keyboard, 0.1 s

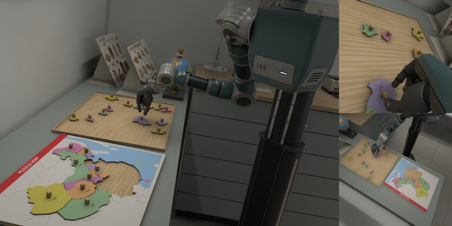R -47 503 1395, -1 100 1, -67 -1 74, 10, tips 15 29 125, 15 66 126, 6 43 74, -10 40 66, -21 39 60. Base. Camera 564, 5 33 94, 99 -14 0

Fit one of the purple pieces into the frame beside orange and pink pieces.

> a1 f6 x1
